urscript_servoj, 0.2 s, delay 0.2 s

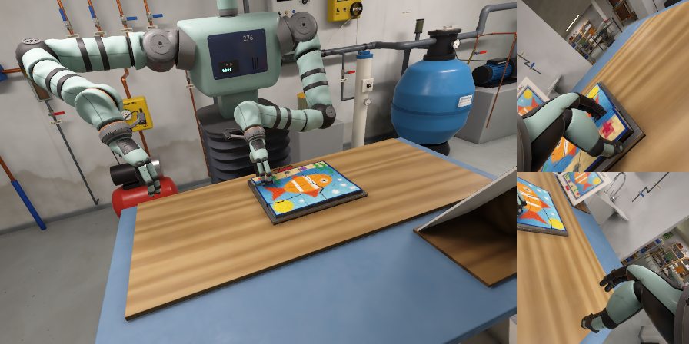R joints 31 95 -44 122 80 -41 34, 420 -339 144, 0 0 -100, 91 42 0, 55, tips 13 6 105, 18 73 105, 3 73 105. L joints 33 9 -68 111 30 -126 119, 343 -48 39, 11 -1 -99, -99 0 -11, 47, tips 14 -9 105, 18 -67 106, 4 -69 105. Torso joints 280. Base. Camera 999 -242 434, -85 24 -48, 33 94 -10
servoj([0.5337, 1.6573, -0.7656, 2.1336, 1.3970, -0.7157, 0.6006]) # right
rq_move(81) # right
set_thumb([0.013, 0.006, 0.105]) # right
set_index([0.018, 0.073, 0.105]) # right
set_middle([0.003, 0.073, 0.105]) # right
servoj([0.5721, 0.1564, -1.1874, 1.9410, 0.5262, -2.1949, 2.0731]) # left
rq_move(107) # left
set_thumb([0.014, -0.009, 0.105]) # left
set_index([0.018, -0.067, 0.106]) # left
set_middle([0.004, -0.069, 0.105]) # left
set_torso([0.280])
set_base([0.000, 0.000, 0.0000])

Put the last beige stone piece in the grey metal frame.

rq_move(79) # right
set_thumb([0.013, 0.005, 0.105]) # right
servoj([0.5672, 0.1485, -1.1879, 1.9354, 0.5196, -2.2056, 2.0785]) # left
rq_move(106) # left
set_thumb([0.014, -0.008, 0.105]) # left
set_index([0.018, -0.068, 0.106]) # left
set_middle([0.004, -0.070, 0.105]) # left
